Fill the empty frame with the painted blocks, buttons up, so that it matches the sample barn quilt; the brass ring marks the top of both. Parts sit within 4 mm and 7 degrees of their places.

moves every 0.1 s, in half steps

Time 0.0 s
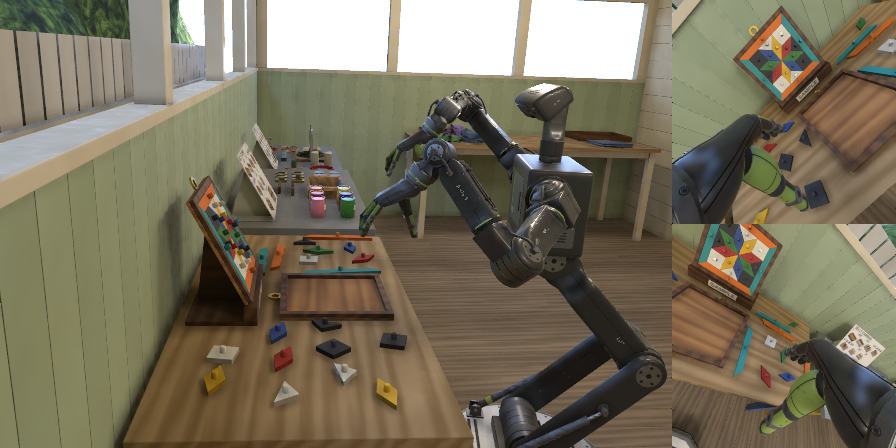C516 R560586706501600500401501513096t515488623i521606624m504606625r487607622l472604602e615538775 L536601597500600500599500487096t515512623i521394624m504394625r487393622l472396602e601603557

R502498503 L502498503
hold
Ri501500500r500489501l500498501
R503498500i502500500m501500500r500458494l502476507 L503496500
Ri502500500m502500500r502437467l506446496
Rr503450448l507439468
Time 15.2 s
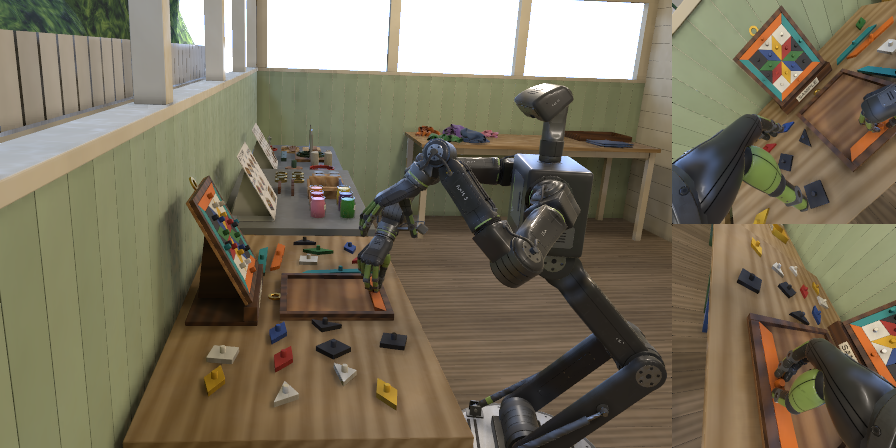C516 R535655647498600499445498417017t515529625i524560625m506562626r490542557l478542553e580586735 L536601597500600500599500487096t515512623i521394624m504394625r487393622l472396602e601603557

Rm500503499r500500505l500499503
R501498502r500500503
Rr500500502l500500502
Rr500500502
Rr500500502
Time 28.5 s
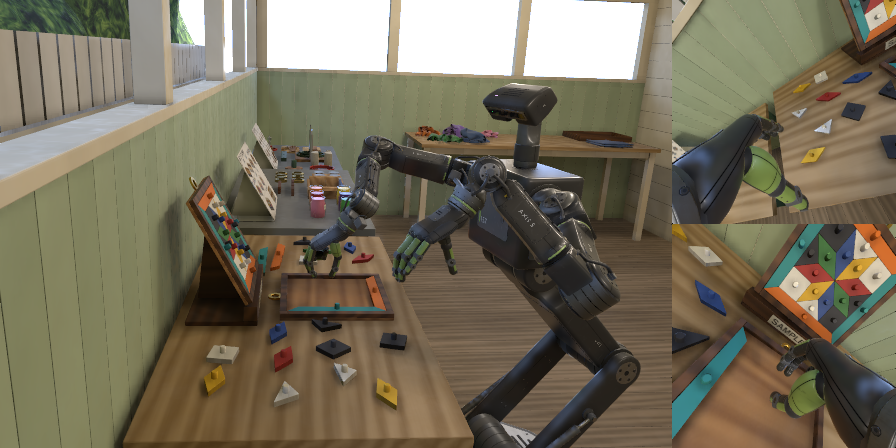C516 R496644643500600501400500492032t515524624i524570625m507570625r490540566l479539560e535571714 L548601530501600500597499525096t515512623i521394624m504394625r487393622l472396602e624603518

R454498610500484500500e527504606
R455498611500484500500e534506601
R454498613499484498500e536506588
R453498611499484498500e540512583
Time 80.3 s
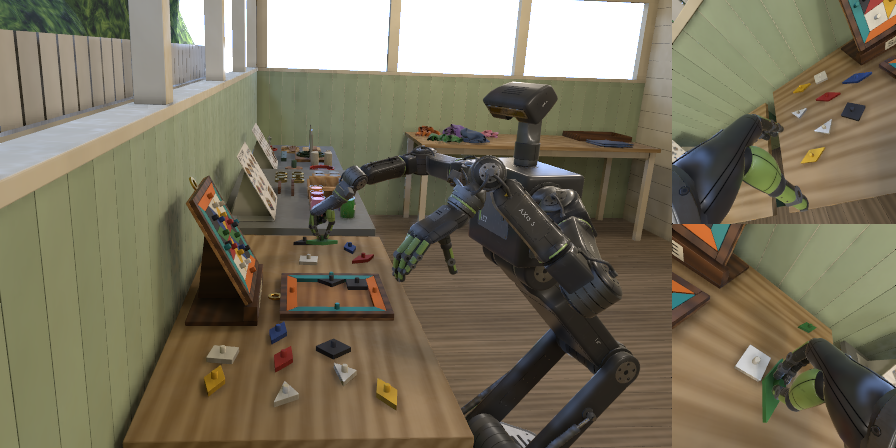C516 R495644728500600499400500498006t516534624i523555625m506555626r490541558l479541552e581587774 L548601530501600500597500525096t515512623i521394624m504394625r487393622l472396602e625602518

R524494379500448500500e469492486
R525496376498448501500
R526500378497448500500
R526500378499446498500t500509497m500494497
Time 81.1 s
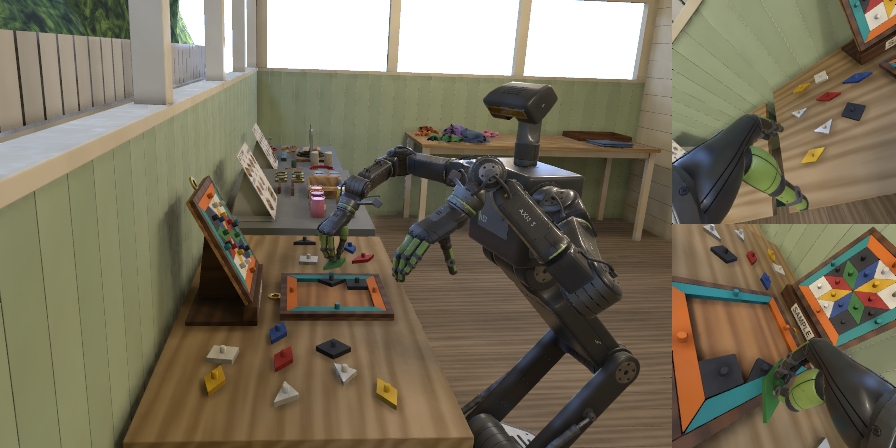C516 R506644674501600499432500427006t516534624i524554625m507555626r490542556l478541551e559585761 L548601530501600500597499525096t515512623i521394624m504394625r487393622l472396602e625602518

R521496407498460501500
R519496427498468501500e462496458
R513500449498478501500e471496467
R508510465497486500500
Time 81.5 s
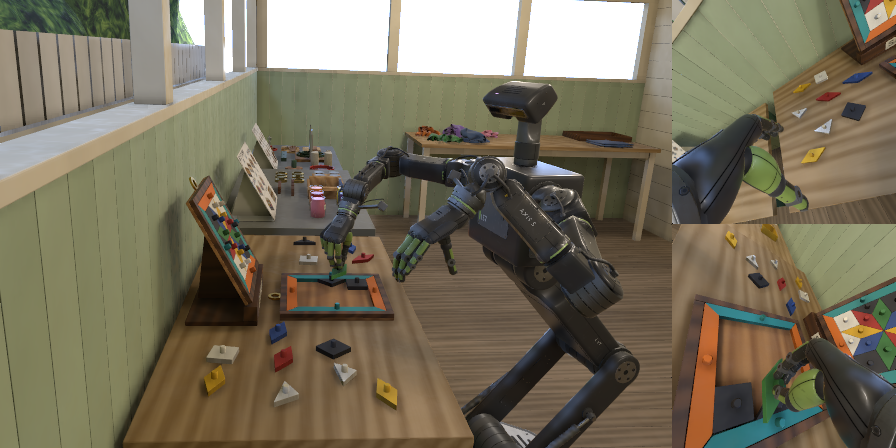C516 R509644660500600499448499415006t516534624i524554625m507555626r490542556l478541551e550585751 L548601530501600500597500525096t515512623i521394624m504394625r487393622l472396602e625602518

R505522481499492498500
R502526493500496500500
R503524500
R502516503
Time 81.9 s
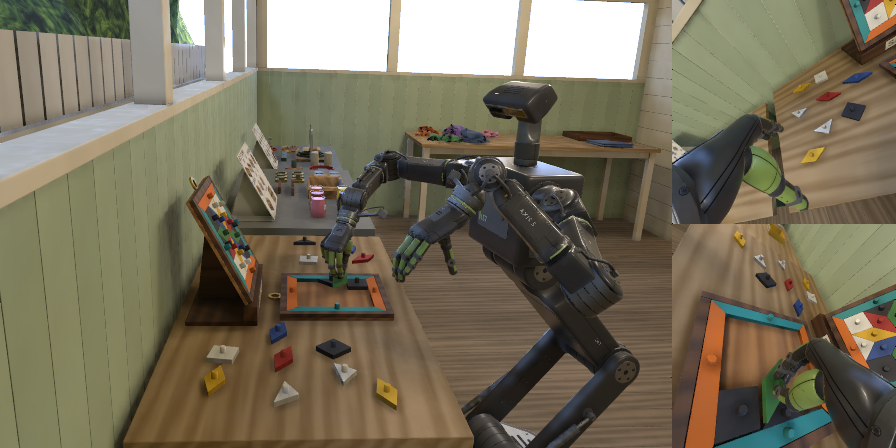C516 R509650657501600498452499413006t516534624i524554625m507555626r490542556l478541551e548587749 L548601530501600500597499525096t515512623i521394624m504394625r487393622l472396602e625602518

R502510503
Rm499492496
R501500502
hold
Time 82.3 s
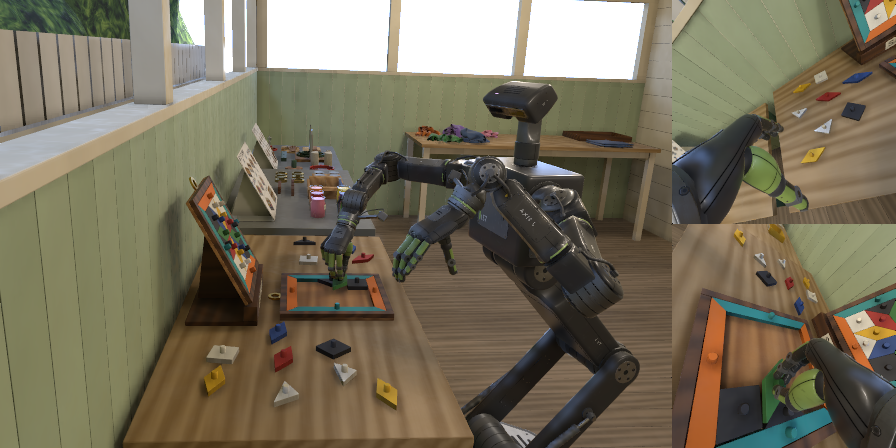C516 R509651658501600498451499413006t516534624i524554625m506555625r490542556l478541551e548588749 L548601530500600500597500525096t515512623i521394624m504394625r487393622l472396602e625602518

hold
R501498502
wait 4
R502500503
hold
R501498502
hold
hold
R501498502
hold
hold
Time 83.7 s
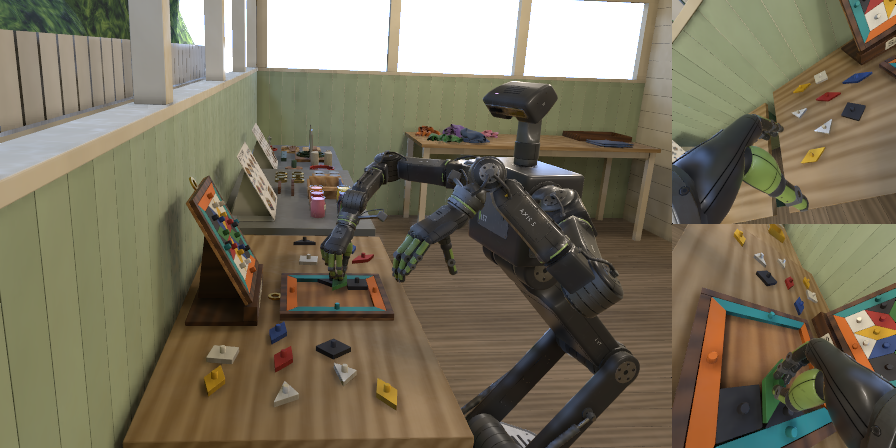C516 R509651658501600498451499413006t516534624i524554625m506555625r490542556l478541551e548588749 L548601530501600500597500525096t515512623i521394624m504394625r487393622l472396602e625602518

R501498502500494500500
R500498503500488500500
R500498503500490503500
R501500502498494501500
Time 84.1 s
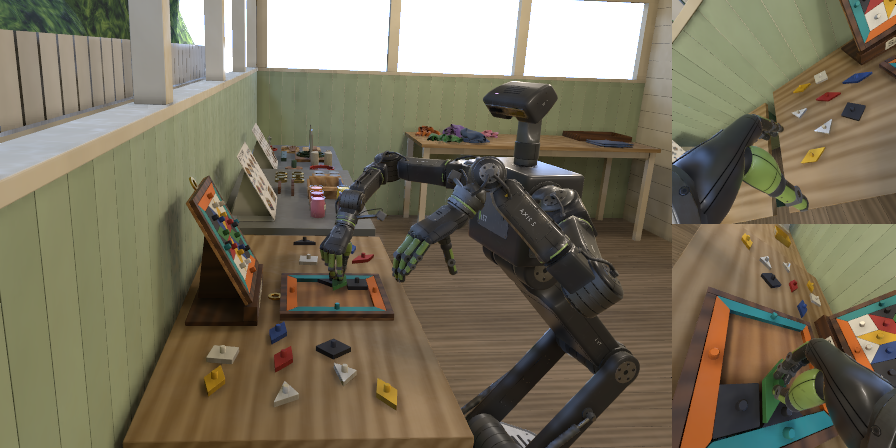C516 R509651658500600498456499410006t516534624i524554625m506555625r490542556l478541551e548588749 L548601530501600500597500525096t515512623i521394624m504394625r487393622l472396602e625602518

R501502502500496500500
R501504502
R502508503
R502510503
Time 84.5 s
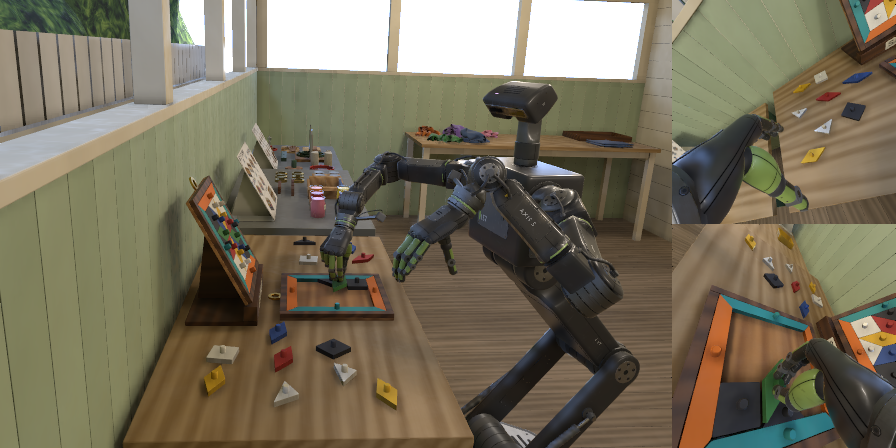C516 R509652658501600498458499409006t516534624i524554625m506555625r490542556l478541551e548589749 L548601530500600500597500525096t515512623i521394624m504394625r487393622l472396602e625602518

R504508505
R503506508
R502506506
R502508503
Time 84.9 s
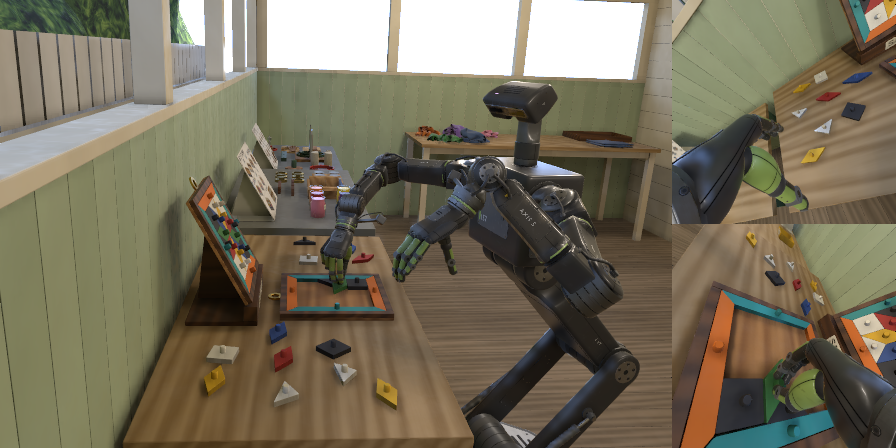C516 R509654659501600498458499409006t516534624i524554625m506555625r490542556l478541551e549590749 L548601530500600500597500525096t515512623i521394624m504394625r487393622l472396602e625602518

hold
Rt499509497i499498499
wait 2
Rt500505499i500499500m500496498
Rt500501500i501500500m500500501
Rt500498500i500502500m500502500
Rt500496500i500504500m500504500
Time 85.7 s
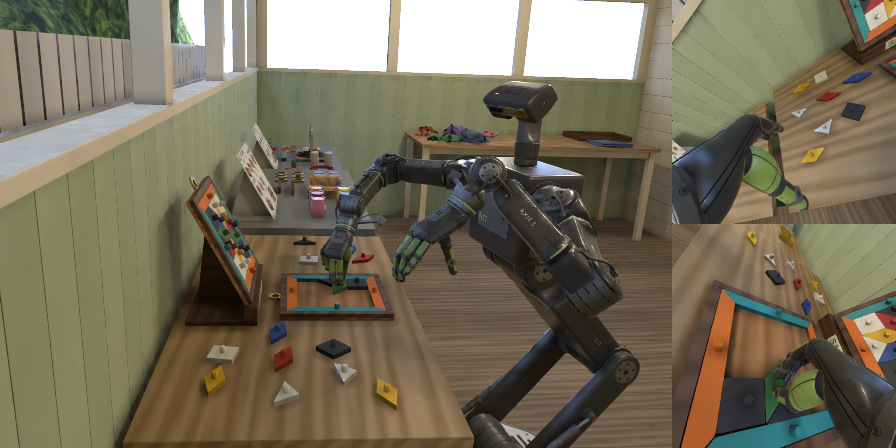C516 R509655659501600498458499409009t516532624i524556625m506556626r490542556l478541551e549590749 L548601530500600500597500525096t515512623i521394624m504394625r487393622l472396602e625602518

Rt500493500i501510500m500510499r500499502l500499501
Ri500509500m500510500r500497503l501497503
Rt499500500i500505500m500506500r500498506l501498505
Rm500501500r500499504l501499503
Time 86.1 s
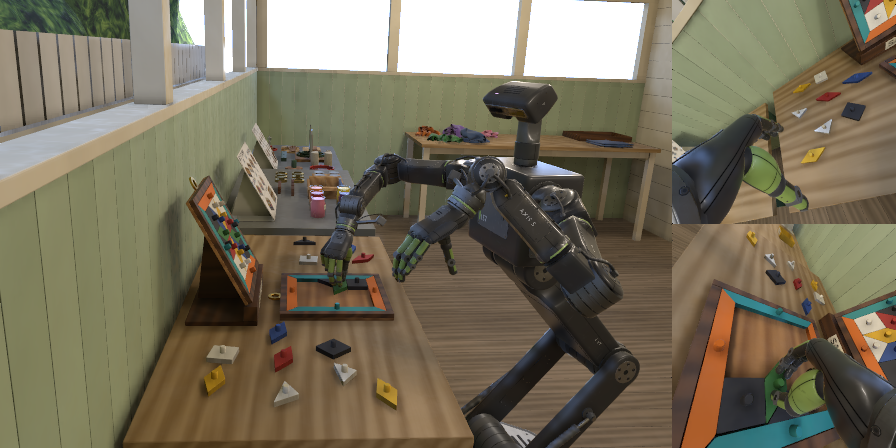C516 R509655659501600498458499409023t515527625i524565625m506566625r490540561l478539555e549590749 L548601530500600500597500525096t515512623i521394624m504394625r487393622l472396602e625602518

Rr500500503l501500502
Rt500501500r500500502l500501503
Rr500500502l500500504
Rr500500502
Rr500500502
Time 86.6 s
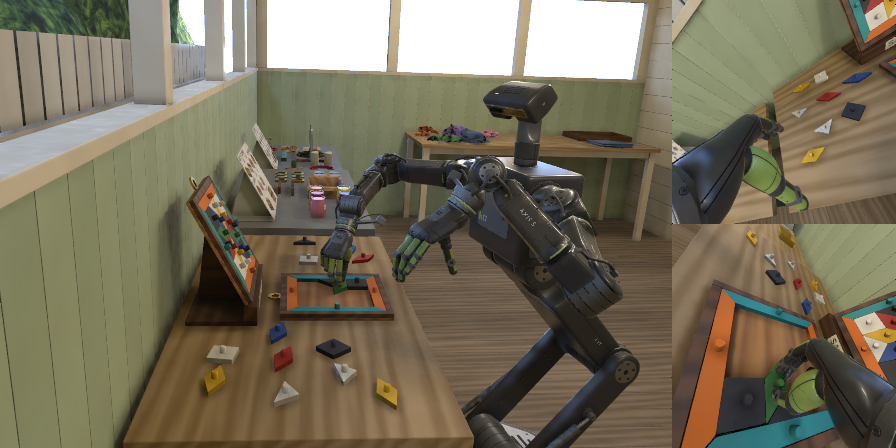C516 R509655659501600498458499409021t515529624i524564625m506565625r490540564l478539559e549590749 L548601530500600500597500525096t515512623i521394624m504394625r487393622l472396602e625602518

R501486502t500495500i500506500m500505500r500500502
R501466502
R497454510500502500500
R493454523500506500500i500501500e511478517
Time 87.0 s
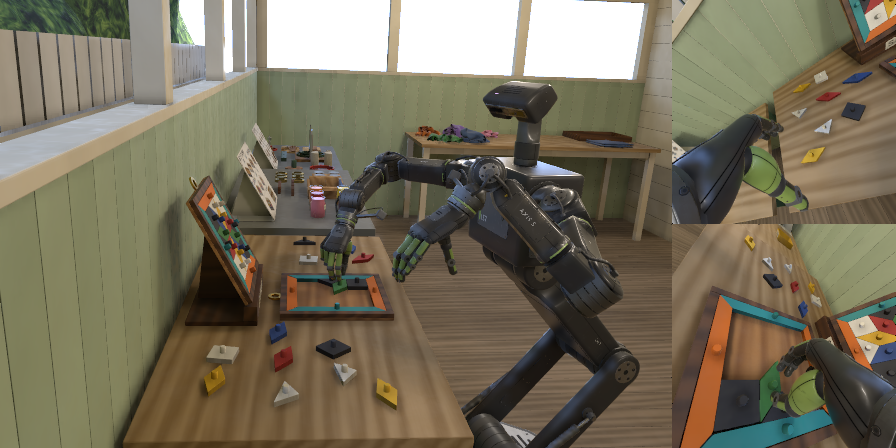C516 R509651659500600498458499409030t515525625i524570625m506569625r490540566l478539559e550588750 L548601530501600500597499525096t515512623i521394624m504394625r487393622l472396602e625602518

R483462544500512500500e523480525
R475474568500520500500e532490538
R467482587500526500500e541496542
R462494601500528500500e545498541
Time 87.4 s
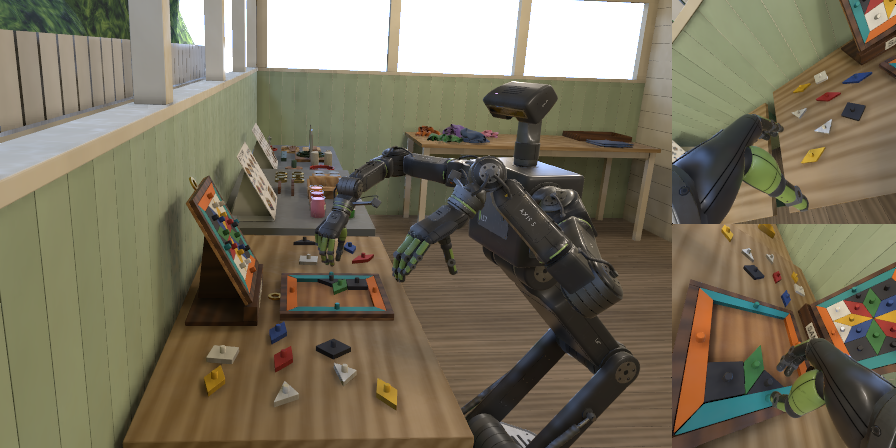C516 R504644673500600498445499416031t515524624i524570625m506570625r490540566l478539559e556585758 L548601530500600500597500525096t515512623i521394624m504394625r487393622l472396602e625602518

R459498606500530500500
R460498605502530499500
R459498606502530499500
R460498605500530500500
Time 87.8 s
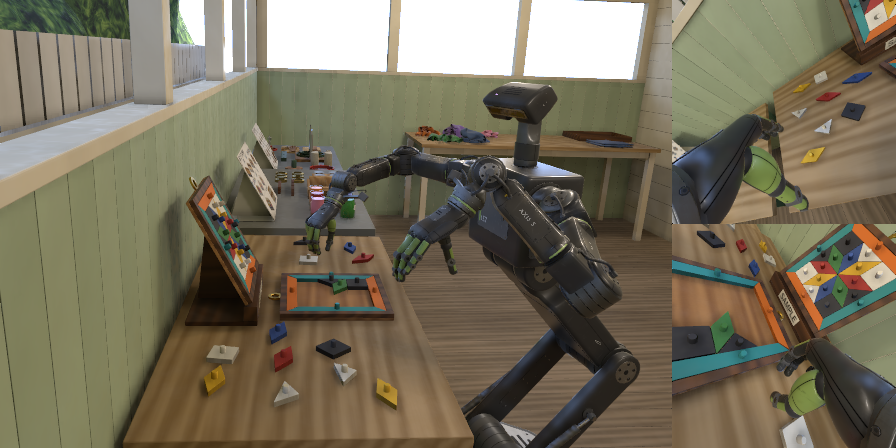C516 R495644693501600498430499429031t515524624i524570625m506570625r490540566l478539559e565586765 L548601530500600500597500525096t515512623i521394624m504394625r487393622l472396602e625602518

R464500597500528500500
R468498586503526500500
R473506569503520500500
R481524553500516500500
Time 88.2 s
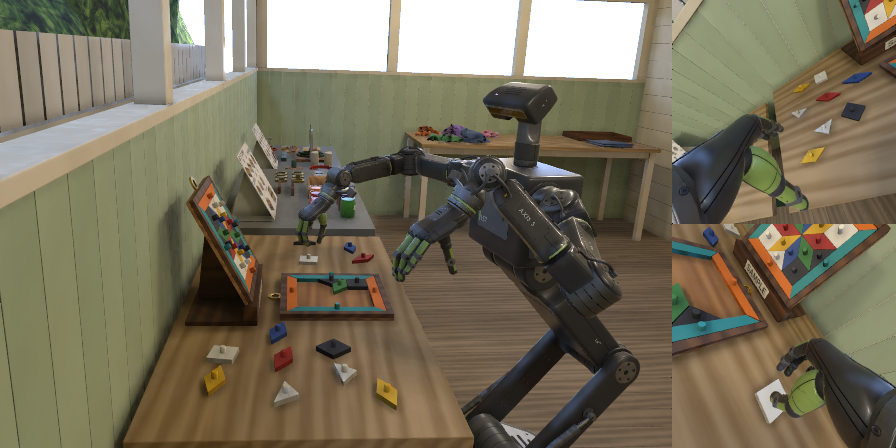C516 R487644715501600499416500446031t515524624i524570625m506570625r490540566l478539559e570587768 L548601530500600500597500525096t515512623i521394624m504394625r487393622l472396602e625602518

R487534538500512500500
R493530523501506502500
R497520512501502502500e497498500
R501510504
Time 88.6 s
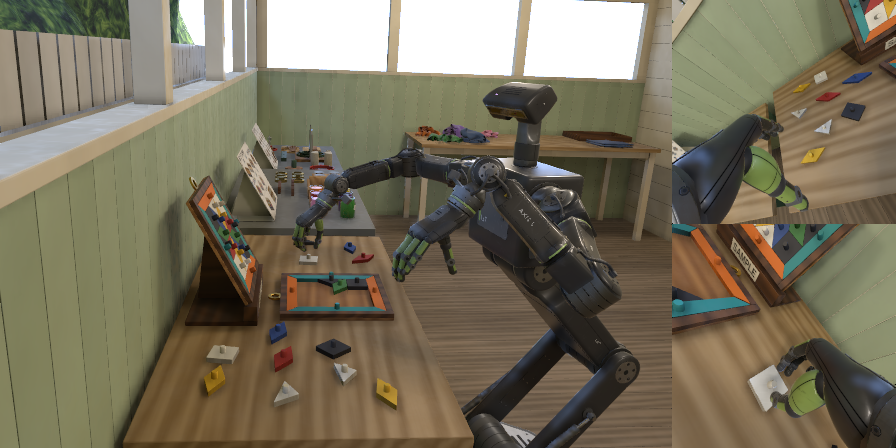C516 R484651721501600499413500451031t515524624i524570625m506570625r490540566l478539559e570588769 L548601530501600500597499525096t515512623i521394624m504394625r487393622l472396602e625602518

R502504499
hold
R502500499
hold
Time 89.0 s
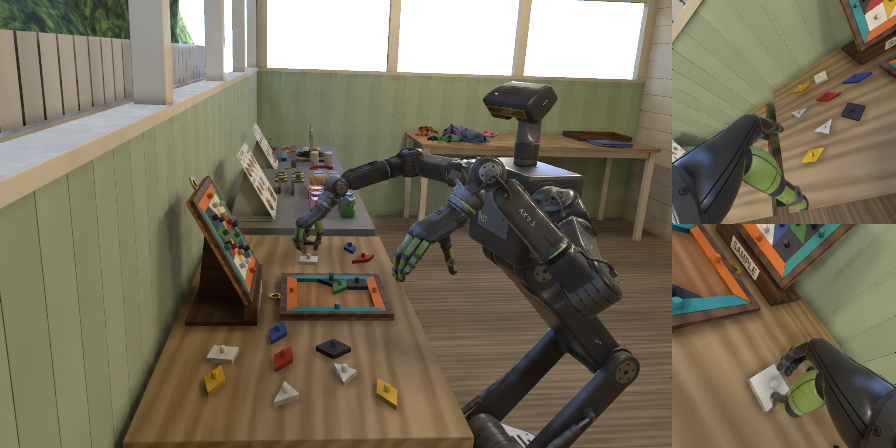C516 R484652721500600499413500451031t515524624i524570625m506570625r490540566l478539559e570587768 L548601530501600500597500525096t515512623i521394624m504394625r487393622l472396602e625602518

hold
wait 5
R502504499t500506500i500496500m500495500
R500512497
R500518497i500496500m500495500
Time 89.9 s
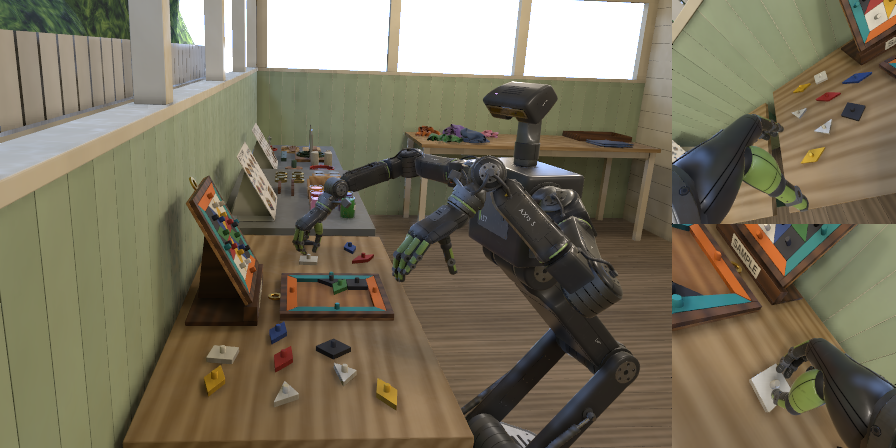C516 R484654720500600499413500451022t515529624i524566625m506566625r490540566l478539559e569588768 L548601530501600500597500525096t515512623i521394624m504394625r487393622l472396602e625602518

R500520500498500501500t500505500i500496500m500495500
R501514502t500504500i500496500m500495500
R503506500t500504500i500495500m500495500
Rt500505500i500495500m500495500
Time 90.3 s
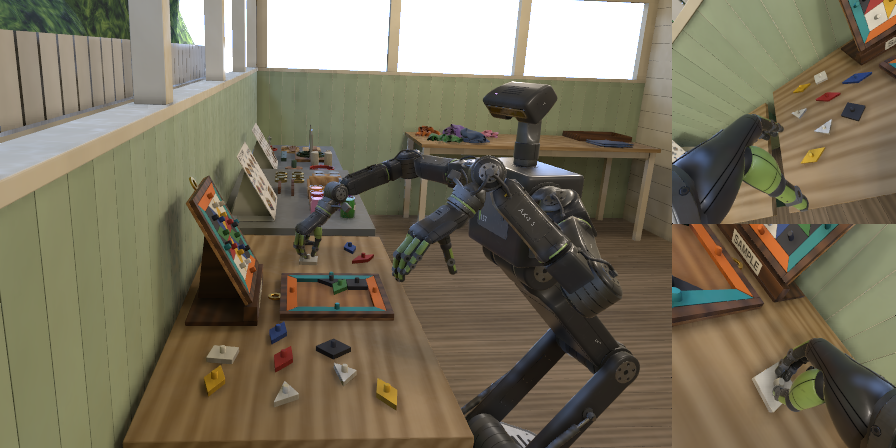C516 R484657720500600498413499451012t515533625i524561625m506560625r490540566l478539559e569589768 L548601530500600500597500525096t515512623i521394624m504394625r487393622l472396602e625602518

Ri500495500m500495500
Ri500495500m500495500
Rt500500499i500495500m500500499
Ri499495500
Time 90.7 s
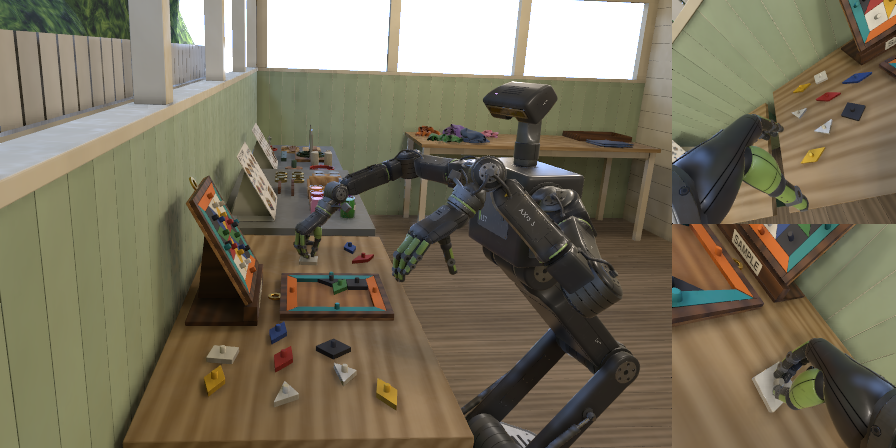C516 R484657720500600498413499451008t515534625i524556626m507558626r490540566l478539559e569589768 L548601530501600500597500525096t515512623i521394624m504394625r487393622l472396602e625602518

Rt500506498i499499499m500496498
Rt501511498i499499499m500494499r500501498l501500498
Rt501512498i499499499r500500497
Ri499497498r500500497l501501497
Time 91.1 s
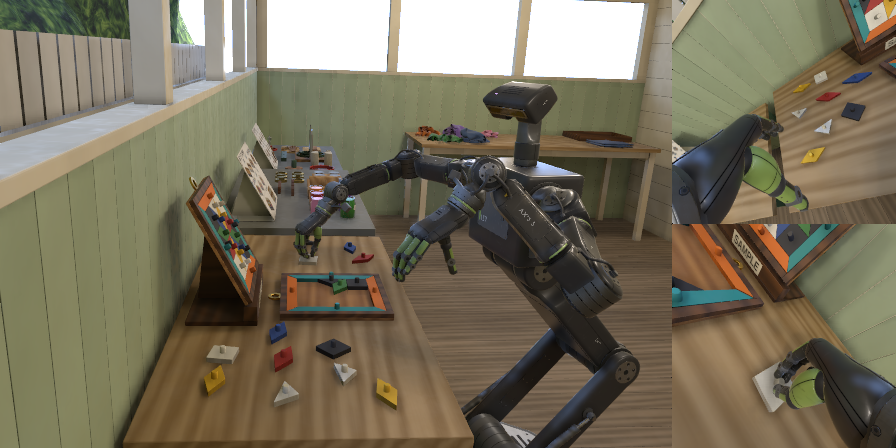C516 R484657720500600498413499451006t515536625i524557626m507558626r490540564l479539558e569589768 L548601530501600500597500525096t515512623i521394624m504394625r487393622l472396602e625602518

Rm499494497r500500497
R501496502r500500497l501500498
R501476502r500500497l500500498
R502454496
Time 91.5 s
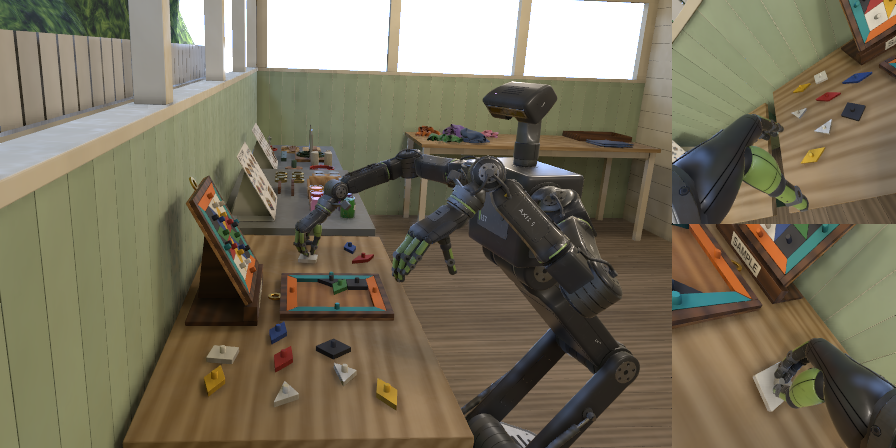C516 R484655720500600498413499451006t515536625i523557625m506557626r490540561l479540555e569588768 L548601530501600500597499525096t515512623i521394624m504394625r487393622l472396602e625602518

R502444480t500509497m500494498r500501497l500500498
R503450462
R504462433500498500500i500497500r500501498l500501498
R505474409500496500500e463488476
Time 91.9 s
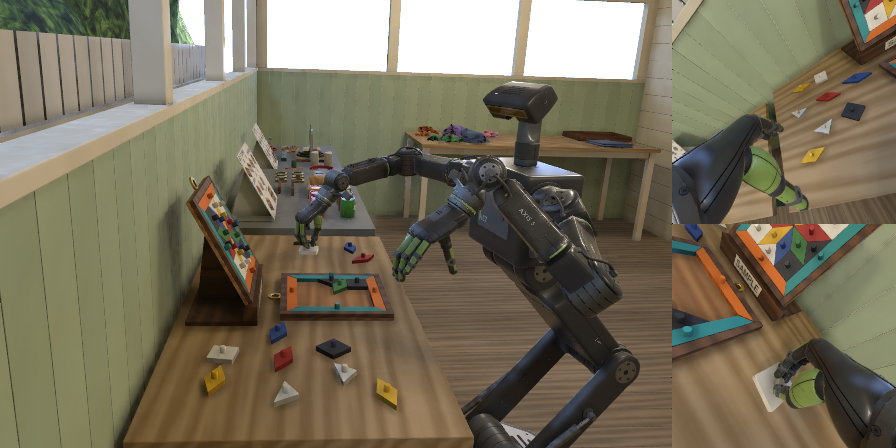C516 R484645709500600498413499450006t515536625i524557625m507557626r490541558l478540553e568587767 L548601530501600500597499525096t515512623i521394624m504394625r487393622l472396602e625602518

R506486394500496500500e453488466 Le496500501
R507494383500496500500r500501499l500501499e444492455
R508498377500494500500e441498447
R507496380498494501500e441498442
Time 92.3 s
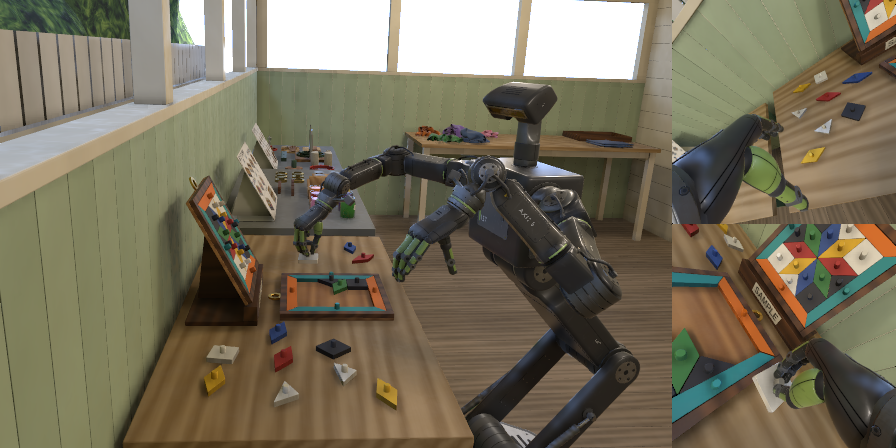C516 R485644684500600498415499447006t515536625i524556626m507557626r490542557l478541552e556585758 L548601530501600500597500525096t515512623i521394624m504394625r487393622l472396602e625602518

R507500393t500510497i499496499m499493497r499501499e447500442
R505498409498498501500e457496445
R504498431498496501500
R504500451l500500499
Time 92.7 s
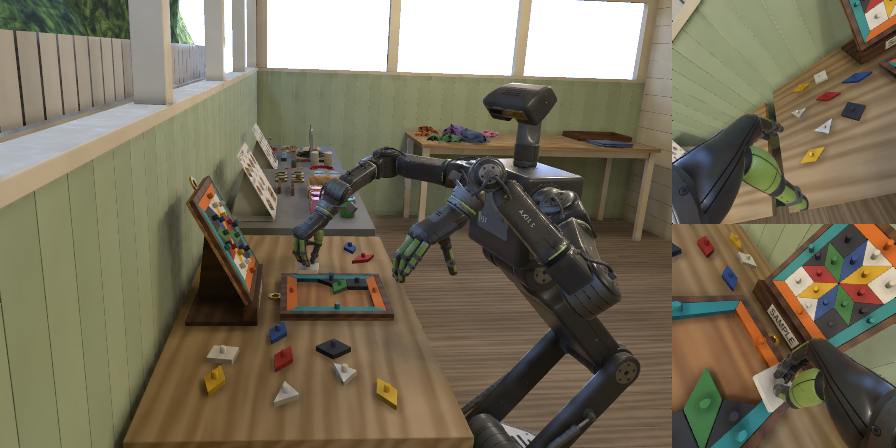C516 R486644665500600498417499445006t515536625i524556626m506557626r490543556l478542551e546584746 L548601530501600500597499525096t515512623i521394624m504394625r487393622l472396602e625603518

R504508469
R504522482
R501528492
R502524499
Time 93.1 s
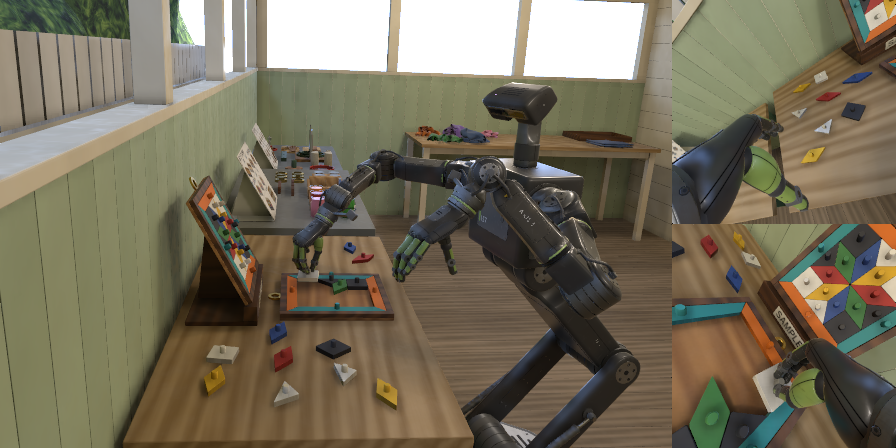C516 R486649661500600498417499445006t515536625i524556626m506557626r489543556l478542551e544586742 L548601530500600500597500525096t515512623i521394624m504394625r487393622l472396602e625603518

R501516502
R501510502
hold
hold
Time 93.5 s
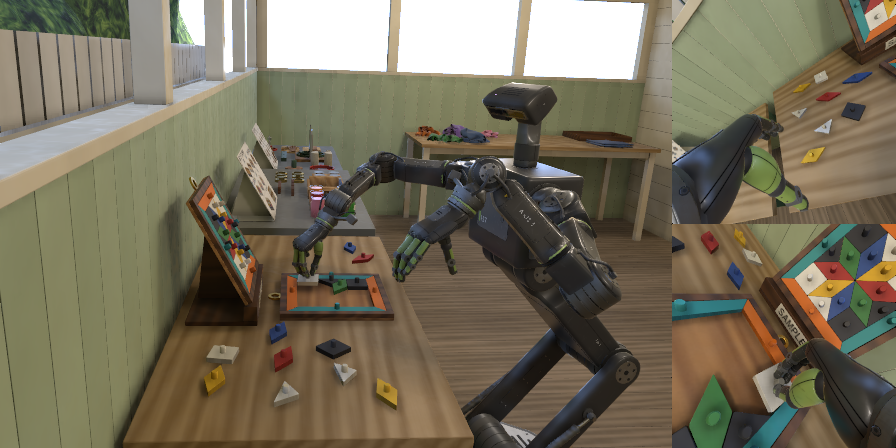C516 R486651661500600498417499445006t515536625i524556626m506557626r489543556l478542551e544588742 L548601530501600500597500525096t515512623i521394624m504394625r487393622l472396602e625603518

R501498502
hold
hold
hold
R502498503
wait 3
Rt499510496
hold
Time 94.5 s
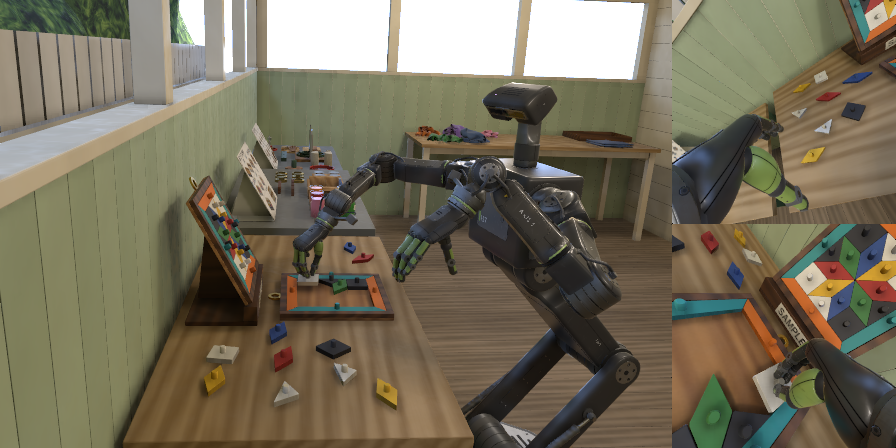C516 R487651662500600498417499445006t515536624i524556626m506557626r489543556l478542551e544588742 L548601530501600500597500525096t515512623i521394624m504394625r487393622l472396602e625603518

hold
hold
R501498502500492500500i499497498
R501498502500486500500
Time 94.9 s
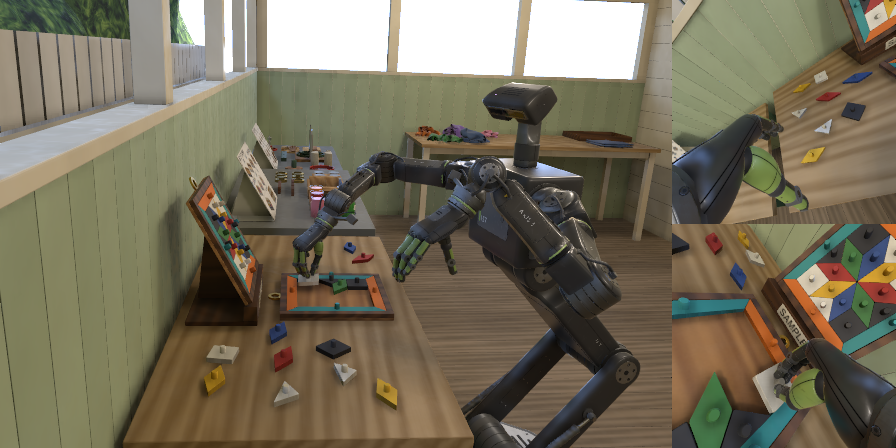C516 R487652662500600498419499441005t514536624i524556625m506557626r489543556l478542551e544588742 L548601530500600500597500525096t515512623i521394624m504394625r487393622l472396602e625603518

R501498502501488502500
R501500502501492502500
R503502500
R503504500
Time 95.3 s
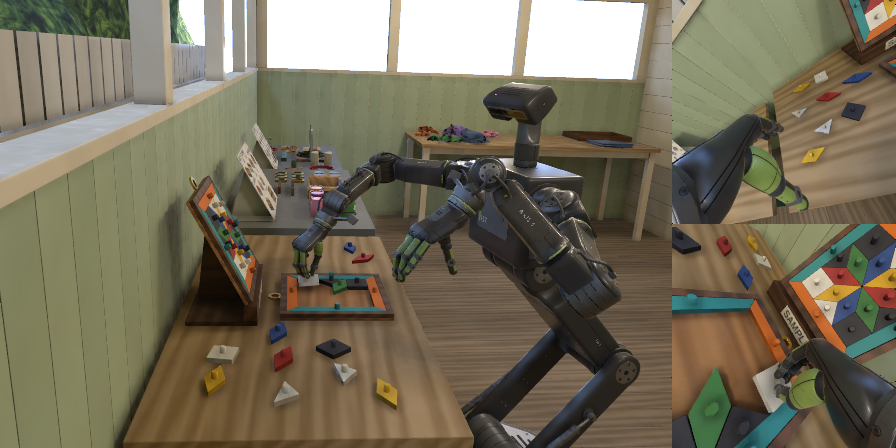C516 R487652662500600498422499438005t515536624i524556625m506557626r489543556l478542551e544588742 L548601530500600500597500525096t515512623i521394624m504394625r487393622l472396602e625603518

R501506502
R499508506
R496508508
R495506509
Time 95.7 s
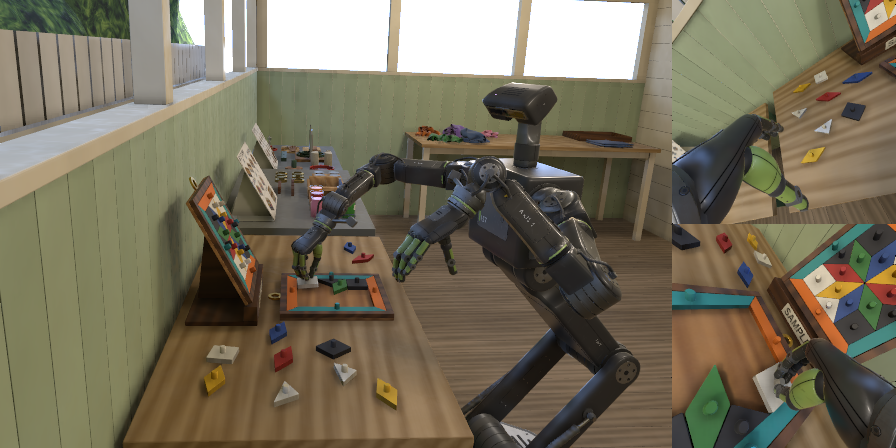C516 R486654662500600498422499437005t515536624i524556625m506557626r489543556l478542551e544589742 L548601530500600500597500525096t515512623i521394624m504394625r487393622l472396602e625603518

R496506508
R501508504
hold
hold
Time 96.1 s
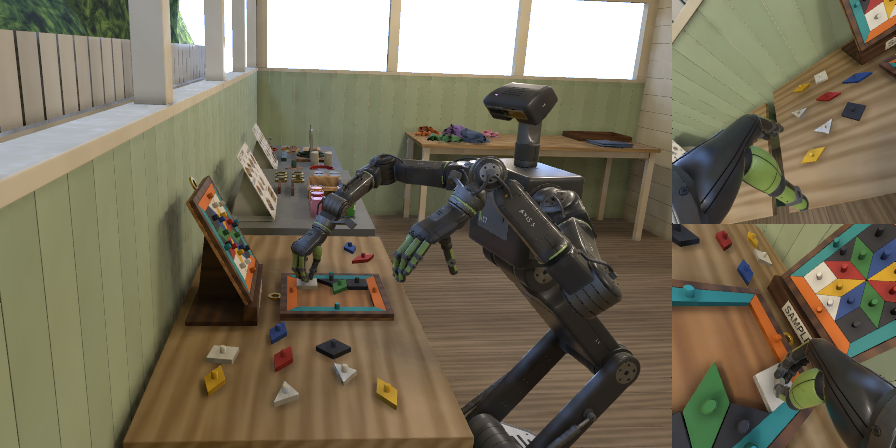C516 R486655663500600498422499438005t515536624i524556625m506557626r489543556l478542551e544590742 L548601530500600500597500525096t515512623i521394624m504394625r487393622l472396602e625603518

hold
Rt499505499i500498500m500497499
Rt499500500i500500501m500500501
Rt500498500i500502500m500502500
Rt500496500i500504500m500504500
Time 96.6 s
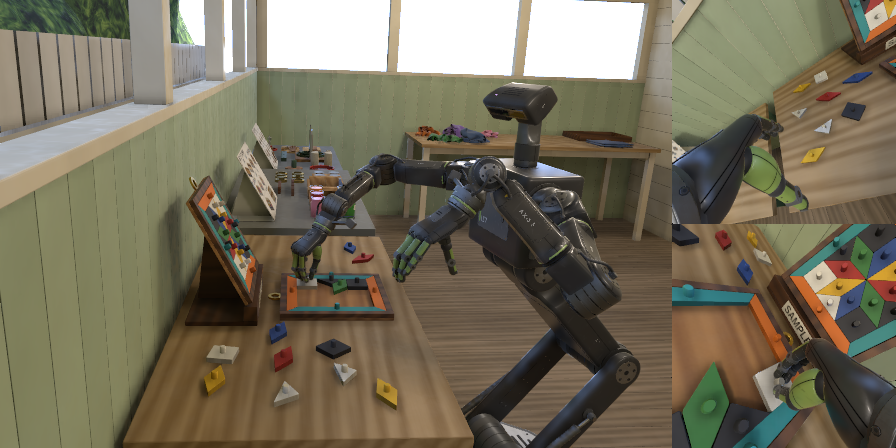C516 R486655663500600498422499438007t515535625i524557626m506557627r489543556l478542551e544590742 L548601530500600500597500525096t515512623i521394624m504394625r487393622l472396602e625603518

Rt500494500i500507499m500509499r500499502l500499501
Ri500508500m500507500r501497503l501498505
Rt500497500i500505500m500504499r500498506l501499504
Rr500499504l501498504
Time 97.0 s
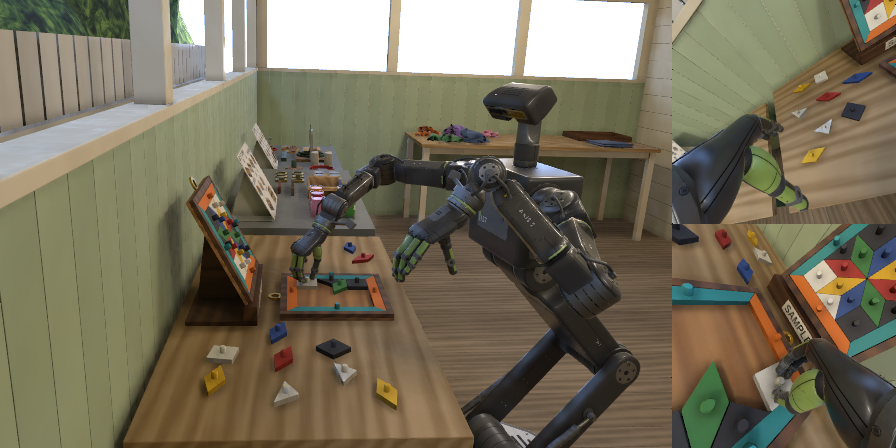C516 R485656663500600498422499438022t515529625i524565625m506565626r490540559l478540554e544590742 L548601530500600500597500525096t515512623i521394624m504394625r487393622l472396602e625603518

Ri500499500r500500503l501499504
Rm501499500r500500502l501500504
Rr500500502
Rr500500502l500500502
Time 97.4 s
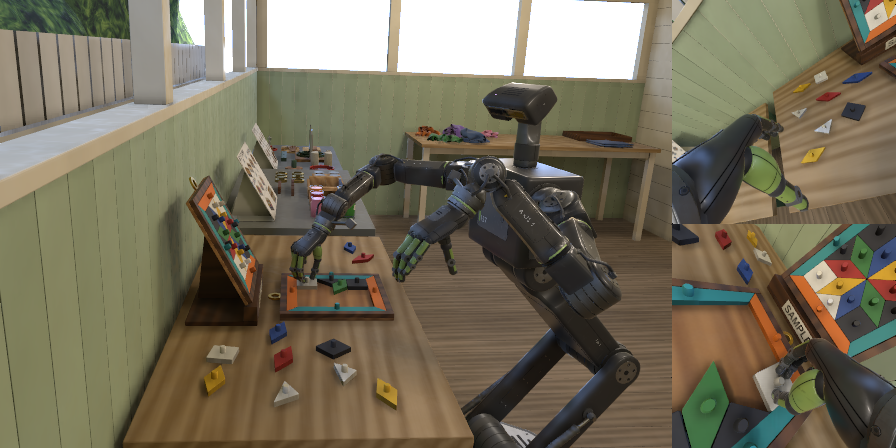C516 R485656663500600498422499438021t515529624i524564625m507565625r490540564l479539559e544590742 L548601530501600500597500525096t515512623i521394624m504394625r487393622l472396602e625603518

Rr500500502
R501486502t500495500i500506500m500505500r500500502
R501466502
R500454510500502500500
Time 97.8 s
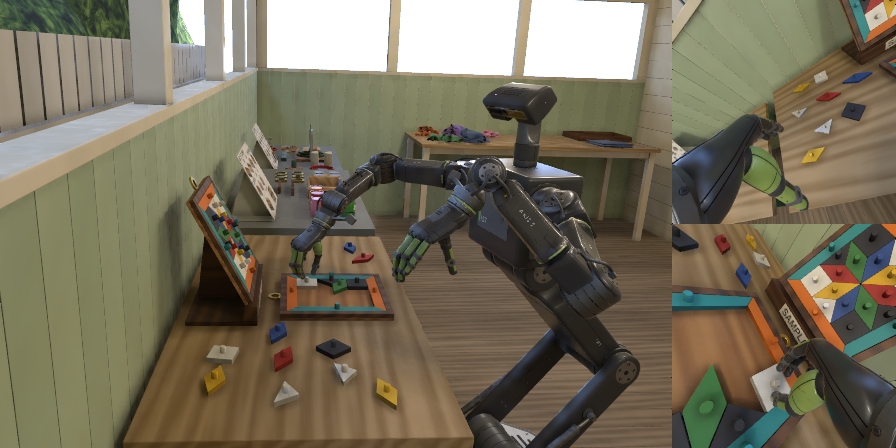C516 R485651663500600498422499438030t515525624i524569625m507569625r490540566l479539560e544588743 L548601530501600500597499525096t515512623i521394624m504394625r487393622l472396602e625603518

R500454526500506500500e511478517
R498462550500510500500e522480531
R495472575500514500500e532488544
R494484596499518498500e541496552
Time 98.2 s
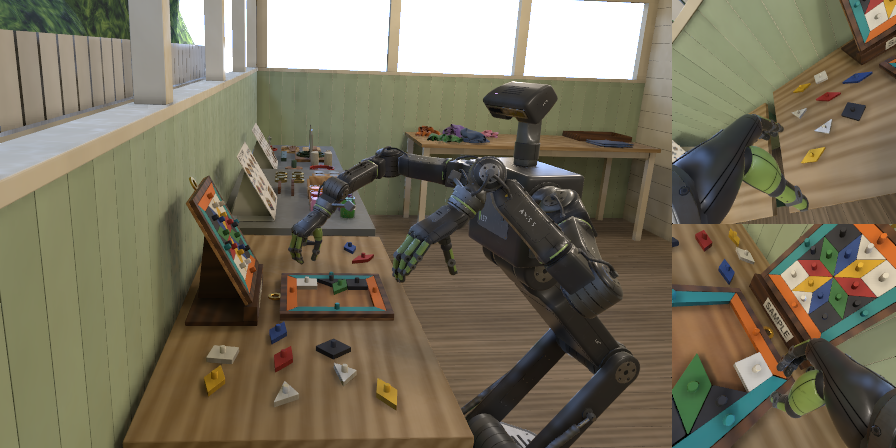C516 R484644676500600498417499445031t515524624i524570625m507569625r490540566l479539560e549585750 L548601530500600500597500525096t515512623i521394624m504394625r487393622l472396602e625602518

R494490609499522498500e546496553
R493498615500524500500
R493500617500524500500
R493498615502524499500
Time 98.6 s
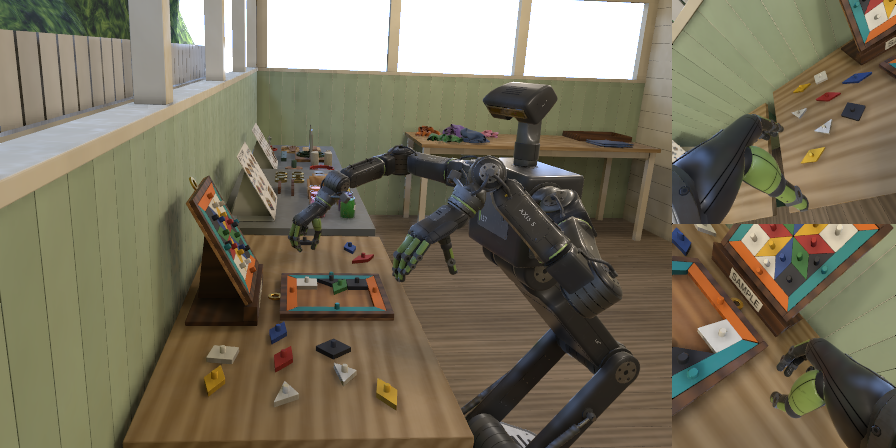C516 R483644700500600497408499461031t515524624i524570625m507569625r490540566l479539560e560585761 L548601530500600500597500525096t515512623i521394624m504394625r487393622l472396602e625602518

R493498615502524499500
R493498615500524500500
R493498615500524500500
R495498613502522499500
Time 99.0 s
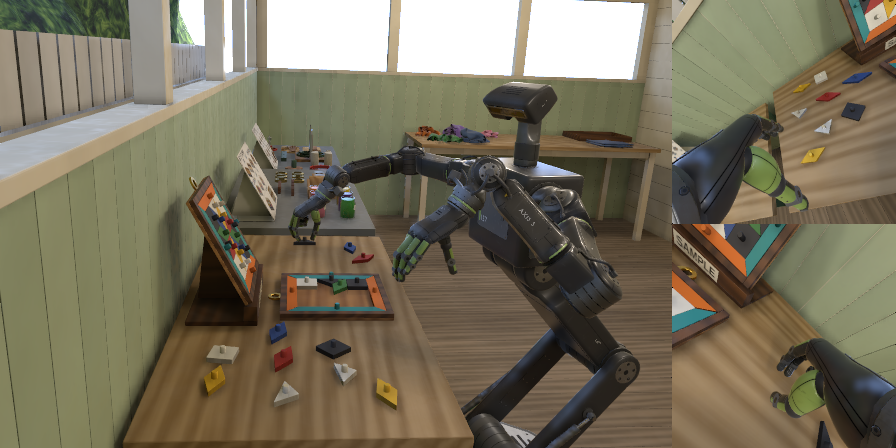C516 R481644726500600497402499478031t515524624i524570625m507569625r490540566l479539560e570586768 L548601530500600500597500525096t515512623i521394624m504394625r487393622l472396602e625602518

R495500613502522499500
R493498615500524500500
R494496612500524500500
R496498608502522499500
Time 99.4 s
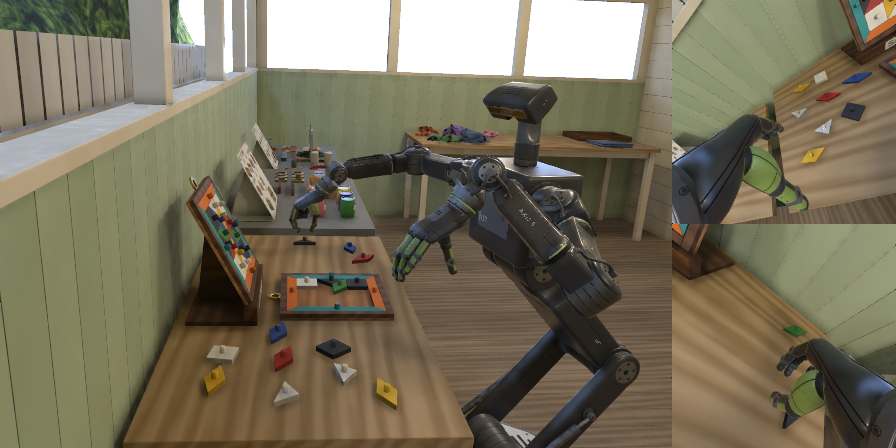C516 R479644751500600497400500495031t515524624i524570625m507569625r490540566l479539560e576587772 L548601530501600500597500525096t515512623i521394624m504394625r487393622l472396602e625602518

R496498595503520500500
R497506574501516502500
R497524558500512500500e497496500 Le500502500
R499532541502510499500
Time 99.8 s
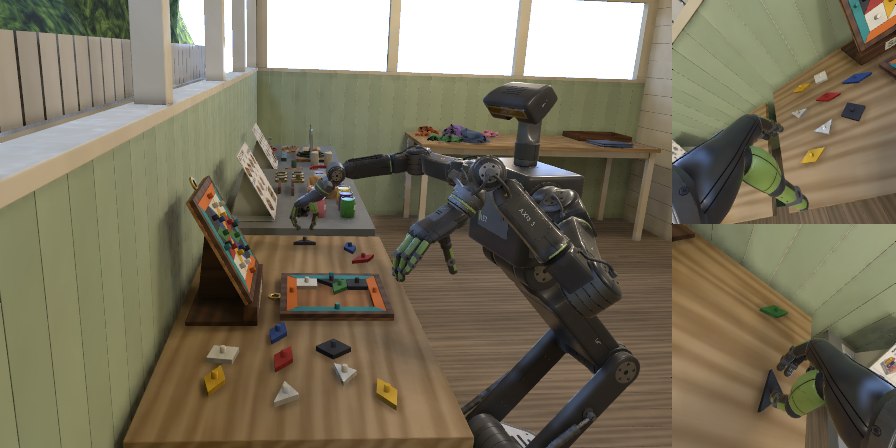C516 R478648766500600497400500507031t515524624i524570625m507569625r490540566l479539560e577587772 L548601530500600500597500525096t515512623i521394624m504394625r487393622l472396602e625602518

R499526524
R501522512501502502500
R502512503
R503504500
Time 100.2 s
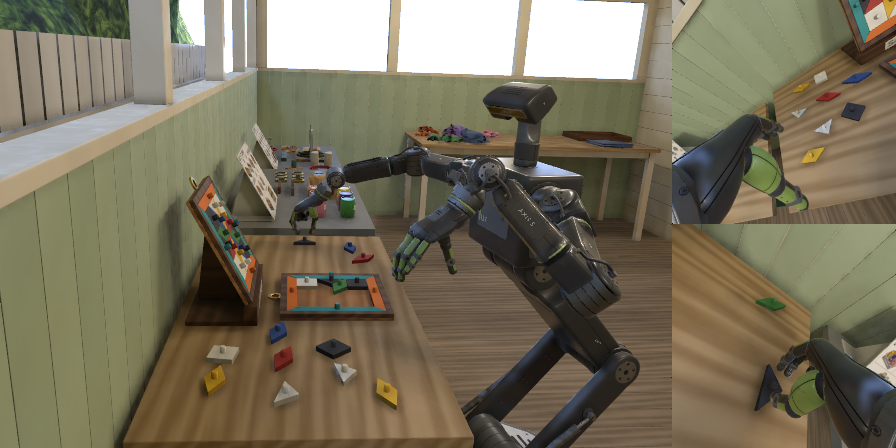C516 R477652769500600498400500508031t515524624i524570625m507569625r490540566l479539560e576587772 L548601530501600500597499525096t515512623i521394624m504394625r487393622l472396602e625603518

hold
hold
R502498499
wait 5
R503496498
hold
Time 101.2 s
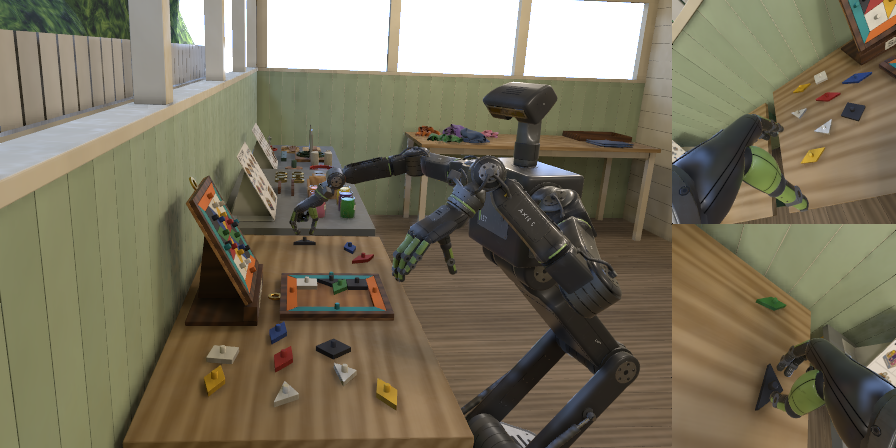C516 R478652768500600498400500508031t515524624i524570625m507569625r490540566l479539560e576587772 L548601530501600500597500525096t515512623i521394624m504394625r487393622l472396602e625603518

hold
hold
R502504499t500506500i500496500m500495500
R504512499
R504518499t500506500i500496500m500495500
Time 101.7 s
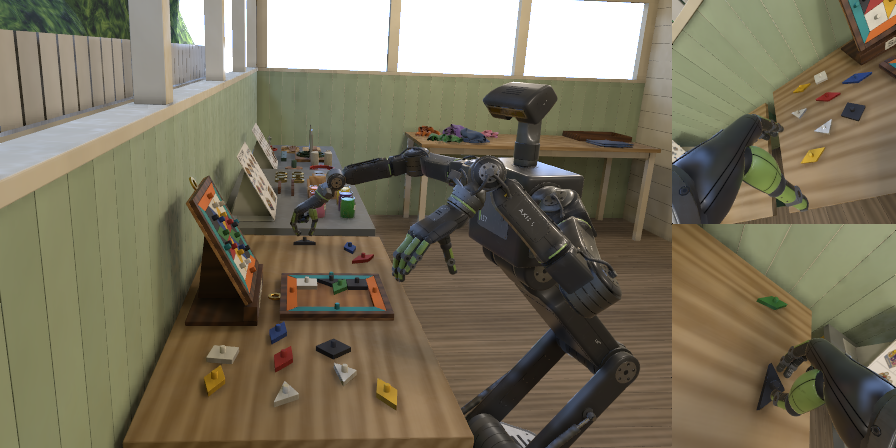C516 R478654768500600498400500508024t515528625i524567625m507566625r490540566l479539560e576588772 L548601530501600500597500525096t515512623i521394624m504394625r487393622l472396602e625603518

R503520500t500505500i500495500m500495500
R502516499t500504500m500495500
Rt500505500i500495500m500495500
R502500499t500505500i500495500m500495500
